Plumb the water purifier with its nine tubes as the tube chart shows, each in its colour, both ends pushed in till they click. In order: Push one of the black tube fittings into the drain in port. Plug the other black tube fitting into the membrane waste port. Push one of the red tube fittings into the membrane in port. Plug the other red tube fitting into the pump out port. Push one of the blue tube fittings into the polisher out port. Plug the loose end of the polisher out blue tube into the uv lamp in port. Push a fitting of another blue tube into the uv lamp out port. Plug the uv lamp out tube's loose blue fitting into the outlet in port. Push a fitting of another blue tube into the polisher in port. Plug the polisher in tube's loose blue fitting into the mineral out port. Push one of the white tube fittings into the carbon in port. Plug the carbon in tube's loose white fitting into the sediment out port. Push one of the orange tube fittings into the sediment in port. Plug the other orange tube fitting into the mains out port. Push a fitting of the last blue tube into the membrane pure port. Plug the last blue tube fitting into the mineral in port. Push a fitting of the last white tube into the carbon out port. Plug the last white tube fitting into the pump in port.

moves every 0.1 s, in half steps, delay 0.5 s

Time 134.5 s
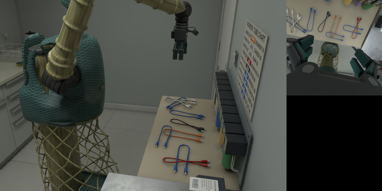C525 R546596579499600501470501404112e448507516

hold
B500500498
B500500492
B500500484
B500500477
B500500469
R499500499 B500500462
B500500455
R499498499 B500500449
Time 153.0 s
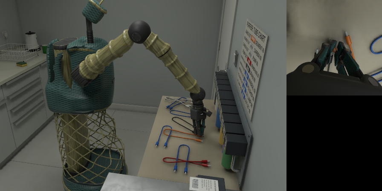C525 R581709577508599485413500451014e493565581

hold
hold
hold
R496516501499486501478
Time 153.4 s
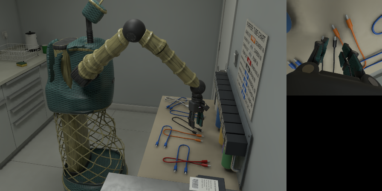C525 R576701586501600497407500463044e486562576

R493532504497470500500
R493540504497464500500
R494538503497468500500
R496532501499480499500
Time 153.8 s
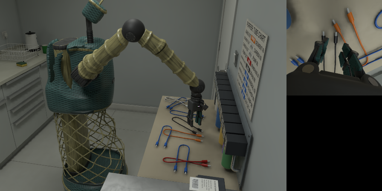C525 R575700588501600500407500465044e486562575

R497528500500492500500e510518490
R499526499e510518493
R500524500e510514499
R500514500
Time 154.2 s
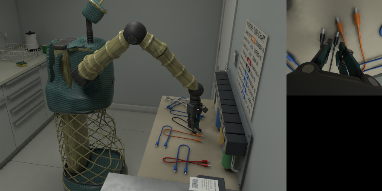C525 R574708589501600498417499444022e488566573

R499508501500500500490
R499508501500500500490
R499508501500500500490
R497508500497500500486
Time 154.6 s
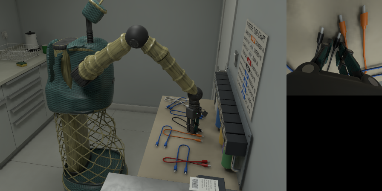C525 R573714589501600498420499441022e490569572

hold
hold
hold
hold
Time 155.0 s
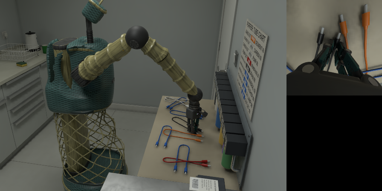C525 R574714589501600499420500441014e490570572

R497482500
R497452500499498501500
R496420504501490501500e459466487
R494402508501482501500e449464477
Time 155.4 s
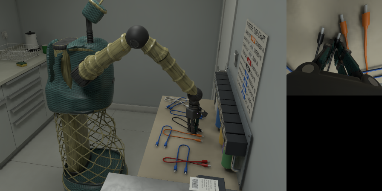C525 R574714589502600498420500441013e490570572

R493394510501476501500e445464478
R494392511503476503500e445466481
R494390511503476503500e449470482
R494388511501474504500e451472484
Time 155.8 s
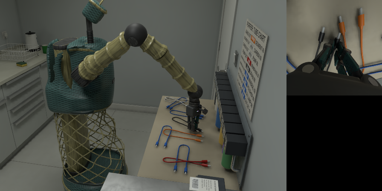C525 R573707589501600498421500439013e488567572

R494390511501474504500e455474488
R493392510503474503500e458476491
R493390510501476501500e459478492
R493390513500476503500e465480495
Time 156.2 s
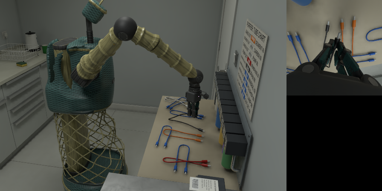C525 R572681591500600500434500425013e473557567

R493390513501474504500e470482498
R494390511501474504500e473484501
R494392511500476503500e476484504
R493396510500476503500e482484507
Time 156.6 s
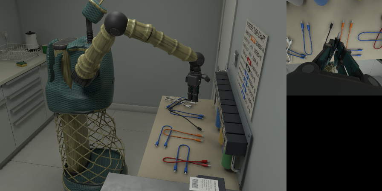C525 R570656593499600501450500413013e463551565

R494414508501480504500e487488507
R498436507500486503500e493492507
R500468503500492500500e499496504
R500492503
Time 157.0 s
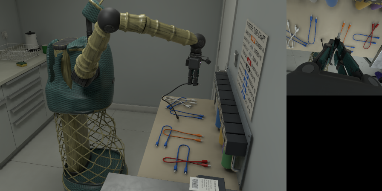C525 R569632595497600501468500405013e456547565

hold
hold
hold
hold
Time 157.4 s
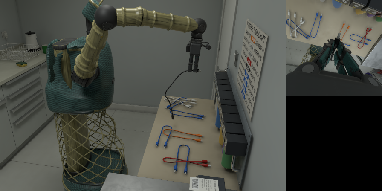C525 R568618597496600501479500402013e454545566

R500500500
hold
hold
hold
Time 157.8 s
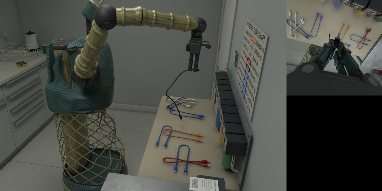C525 R568618597496600501479500402013e454545566

hold
hold
hold
hold
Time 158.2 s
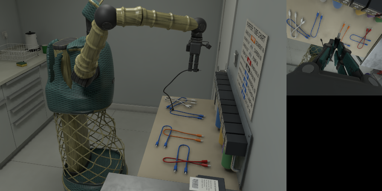C525 R568618597496600501479500402013e454545566

hold
hold
hold
hold
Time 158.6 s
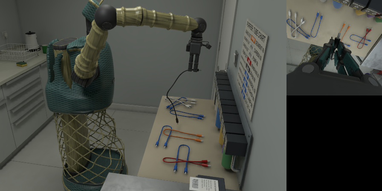C525 R568618597496600501479500402013e454545566

hold
hold
hold
hold
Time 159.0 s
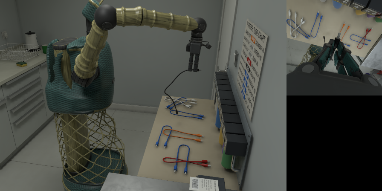C525 R568618597496600501479500402013e454545566

hold
hold
hold
hold
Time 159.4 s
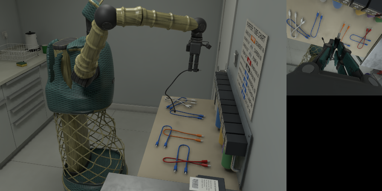C525 R568618597496600501479500402013e454545566

R499504499
R499524490
R500544480
R500562472
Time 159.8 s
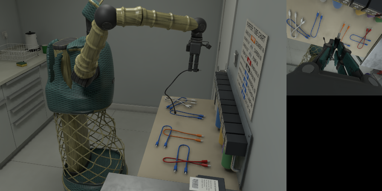C525 R568618597496600501479500402013e454545566

R500570469e510526473
R500570469e512528472
R506570466500500500500e514526478
R522564465e527530485
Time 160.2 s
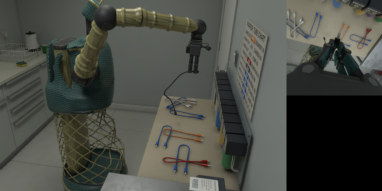C525 R568621595496600501479500402013e454546565

R541554462e541534491
R561544463e555536502
R573534466e564536511
R565536475e556534512
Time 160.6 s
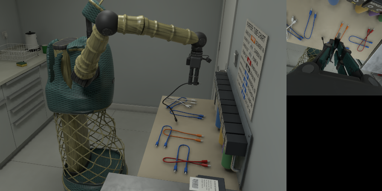C525 R568637588496600501479500402013e456551560

R548540484e545530509
R531546492e535528505
R523550495e530524502
R517550497e525522500
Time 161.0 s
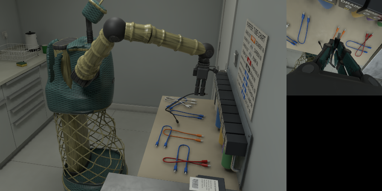C525 R581649579495600502479501402013e468560559

R513540499e520518500
R506522500e511512500
R501504501
hold
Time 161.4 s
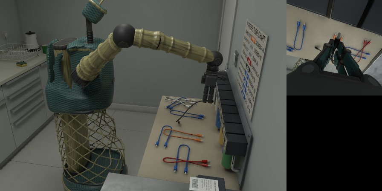C525 R589660576495600501479500402013e477567560

hold
hold
hold
hold
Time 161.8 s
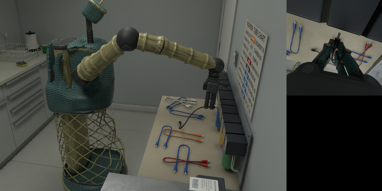C525 R591665575496600501479500402013e480569560

hold
hold
hold
hold
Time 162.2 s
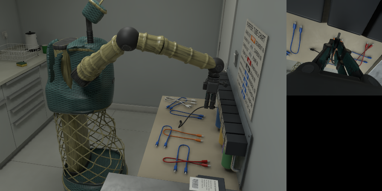C525 R591665575496600501479500402013e480569560

hold
R503496500
R504494499
R506494500
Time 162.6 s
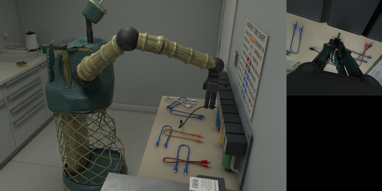C525 R591665575496600501479500402013e480569560

R506496500
R508498500
R510500499
R511500497
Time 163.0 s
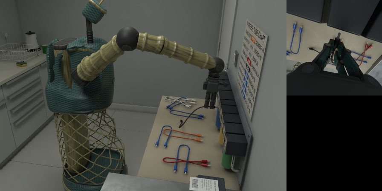C525 R591665575496600501479500402013e480569560

R511498497
R508498500
hold
hold
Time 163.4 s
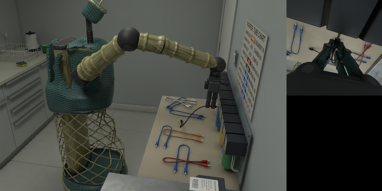C525 R593664575496600501479500402013e481570561

hold
R514498497
R524498496
R531500495
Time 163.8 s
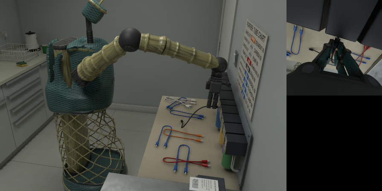C525 R594664575495600501479500402013e483571562

R534500495
R535500493
R525500497497500494500
R508500500
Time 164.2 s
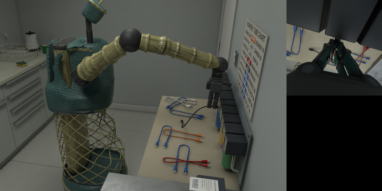C525 R595664574495600502479500402013e483571562

R494500503499500493500e478488486
R493500504
R493498504
hold
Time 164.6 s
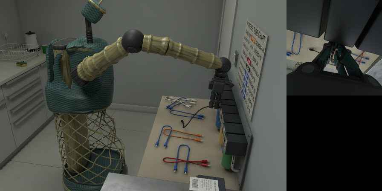C525 R597664574492600502479500402013e487573564

hold
R497498503500500500500 B500500500
hold
hold
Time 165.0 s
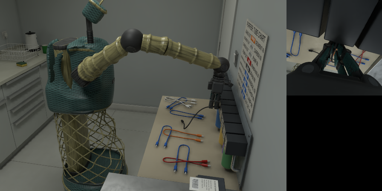C525 R597665574495600501479500402013e484572563

hold
R499498501
hold
hold
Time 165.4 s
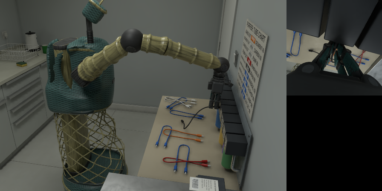C525 R597665574495600501479500402013e484572562

hold
R499498501500500500516
hold
hold
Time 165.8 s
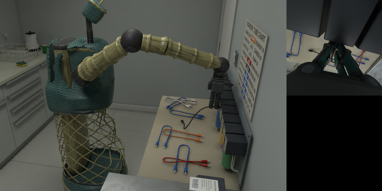C525 R597665574495600501479500402013e485572562

hold
R499494501
R490468504
R480446508500498500500
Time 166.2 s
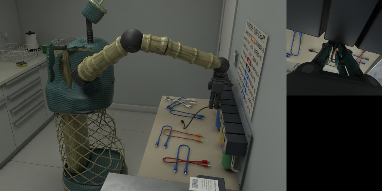C525 R597665574495600501479500402027e484572562

R474448517500490500500
R471470525500478503515
R471500534500462506500e486498489
R470526541500448506500
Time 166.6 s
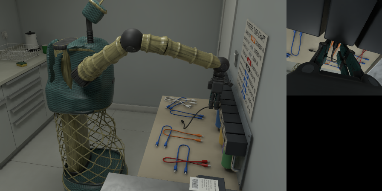C525 R596662574495600501479500402029e483570562

R467540543500444506500
R465542548498444507500
R467544549498444507500e506514492
R468546548498444507500
